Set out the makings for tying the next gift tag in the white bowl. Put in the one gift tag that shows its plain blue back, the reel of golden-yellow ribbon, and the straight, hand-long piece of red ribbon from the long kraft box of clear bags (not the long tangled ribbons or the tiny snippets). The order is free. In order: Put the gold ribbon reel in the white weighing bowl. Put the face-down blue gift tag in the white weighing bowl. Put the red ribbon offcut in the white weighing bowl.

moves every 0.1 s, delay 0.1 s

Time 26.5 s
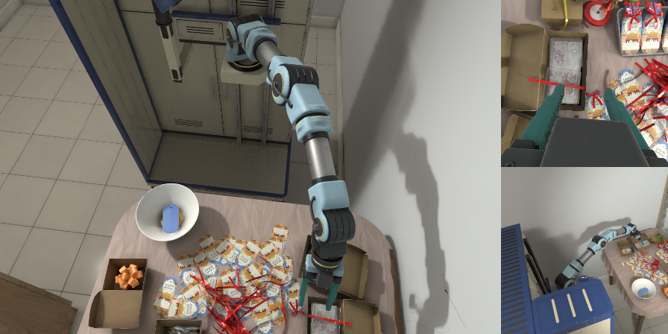C557 R542718288492586450401499514056e530651407

R511527492496502500500
R504523497
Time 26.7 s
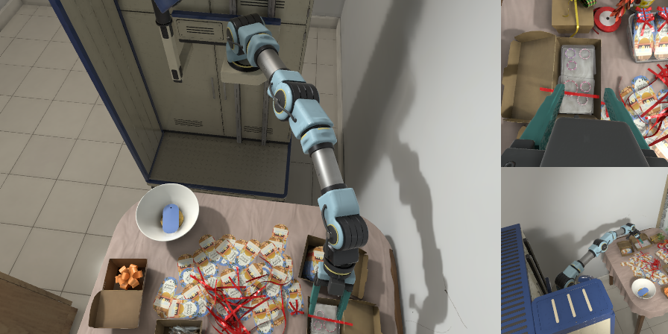C557 R548722284491584447401499516056e532662405

R501517499
R500507500499500500500
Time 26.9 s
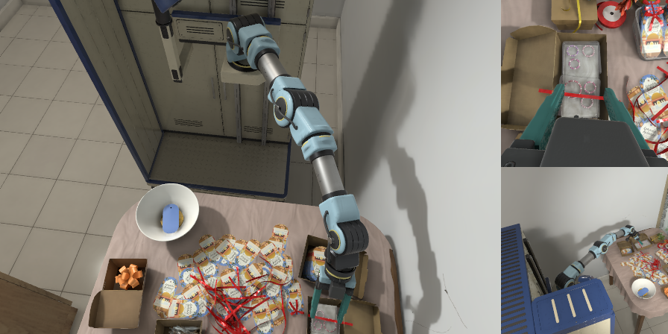C557 R549728284490583446401499517056e532667405

hold
hold
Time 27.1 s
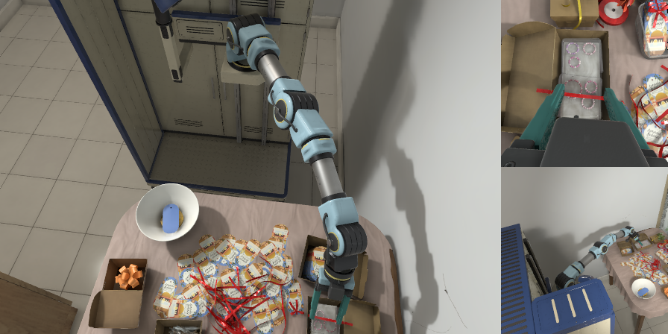C557 R549731284490583445401500517056e532668405

hold
hold
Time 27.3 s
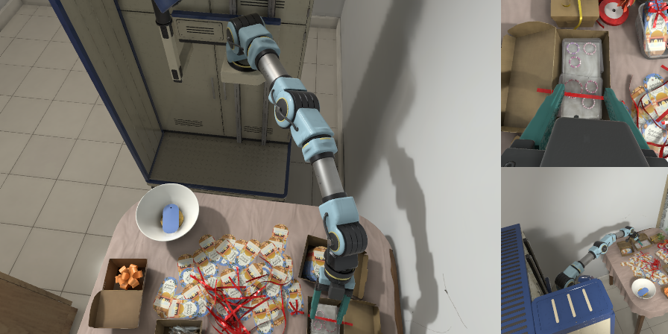C557 R549731284490583445401500517056e533668405

hold
R499498500
R498498500
hold
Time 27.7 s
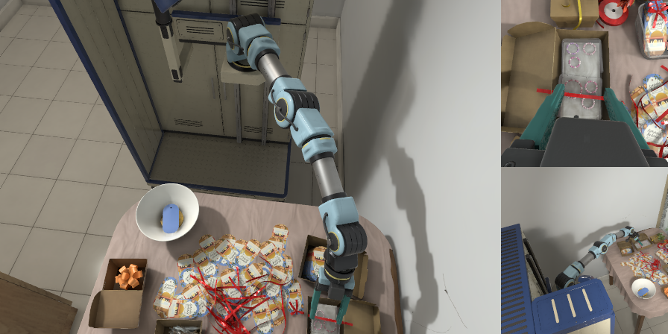C557 R549730284490583445401500517056e532668405

hold
R500499501
